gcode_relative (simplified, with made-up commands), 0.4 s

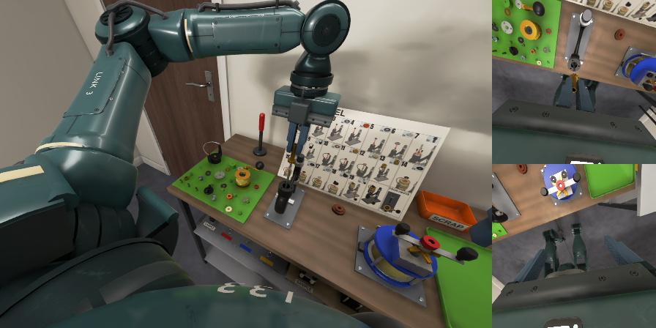R 317 -154 317, 0 0 -100, 0 -100 0, 110. L 416 154 266, -1 0 -100, 11 -99 0, 9. Base. Head 37 40. Camera 97 51 484, 61 46 -64, 60 -80 0

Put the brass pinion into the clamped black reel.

T2 G91 G1 X0.0 Y-0.1 Z-9.0 A0.0 B0.0 C0.0 S0.0
